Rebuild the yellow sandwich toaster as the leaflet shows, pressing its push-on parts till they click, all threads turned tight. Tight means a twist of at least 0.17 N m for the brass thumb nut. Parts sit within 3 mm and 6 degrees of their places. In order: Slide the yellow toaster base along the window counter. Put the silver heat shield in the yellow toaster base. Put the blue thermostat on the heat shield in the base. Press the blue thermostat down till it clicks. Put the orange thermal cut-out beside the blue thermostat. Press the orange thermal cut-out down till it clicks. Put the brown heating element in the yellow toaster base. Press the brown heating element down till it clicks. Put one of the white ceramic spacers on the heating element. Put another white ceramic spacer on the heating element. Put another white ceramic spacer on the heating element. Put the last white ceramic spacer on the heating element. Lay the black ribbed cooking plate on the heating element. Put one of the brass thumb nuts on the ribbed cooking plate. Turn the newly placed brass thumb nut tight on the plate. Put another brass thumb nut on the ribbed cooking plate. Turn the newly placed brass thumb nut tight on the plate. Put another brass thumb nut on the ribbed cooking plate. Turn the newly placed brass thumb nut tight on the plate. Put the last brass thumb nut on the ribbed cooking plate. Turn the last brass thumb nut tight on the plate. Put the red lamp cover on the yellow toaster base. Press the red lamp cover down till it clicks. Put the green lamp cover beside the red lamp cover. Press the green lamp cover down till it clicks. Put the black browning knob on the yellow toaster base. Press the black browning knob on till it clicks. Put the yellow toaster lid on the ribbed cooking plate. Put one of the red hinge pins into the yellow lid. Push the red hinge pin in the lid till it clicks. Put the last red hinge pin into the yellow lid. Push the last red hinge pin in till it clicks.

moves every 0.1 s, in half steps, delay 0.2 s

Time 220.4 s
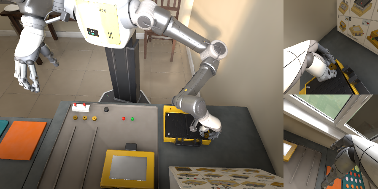C550 R421599354500600500471500404104t509490633i525612635m507613635r489613631e347554409 L580692347501600500407501536018t515468635i526435635m506433635r489455564e594627437

L499498504498618502500t501492498e528398555
L501498504498616502500t500492498m500503499
L501498504498614502500t500493498
L502498502498600502500
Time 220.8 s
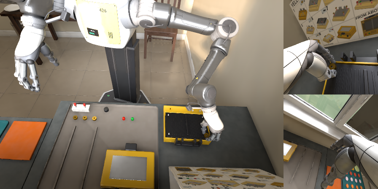C550 R421598354500600500471500404104t509490633i525612635m507613635r489613631e347554409 L580692347501600500456500590017t516467634i526435636m506433635r489455564e600610446

L500498502498584502500
L500498502500574502500t500494499i499503499m500503499
L502496502500550502500t500496499i500502499m500501499
L503492505500522500500t500499500i500503499m500499500
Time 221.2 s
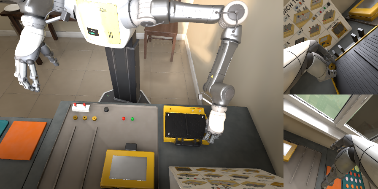C550 R421598354500600500471500404104t509490633i525612635m507613635r489613631e347554409 L580692347500600500531500595020t515468634i526432637m506434635r489455564e598585437

L499490506500486500500i500502499m500498500
L499488506500454500500t500500499i500499500m500498501e515538545
L499484506500438500500t500500499m500498500e518550557
L500484502498430500500t500502500i500498500m500497500e514566553
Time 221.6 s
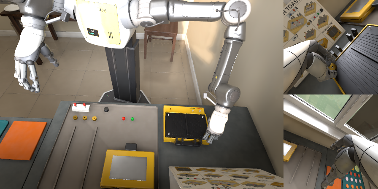C550 R421599354500600500471500404104t509490633i525612635m507613635r489613631e346553409 L580692347500600500524500597020t515469634i526432636m507432635r489455564e599585438

L497492504500410500500t499503500i500497500m500496500e508590540
L498496502500394500500t500502500i500495500r500501503e500604514
L496498501500386498500r500502505
L496498501500386498500r500501505e480600448
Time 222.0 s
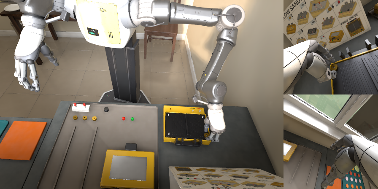C550 R421598354500600500471500404104t509490633i525612635m507613635r489613631e346553409 L581690348499600500470500596025t515471634i526430636m507429635r489455564e601596447

L496496501500386498500r500501504
L496500501500386498500e458602419
L494504501502386498500i499501499e451588410
L492508501504400499500t500499500i499504499m500502500r500500501e457546409
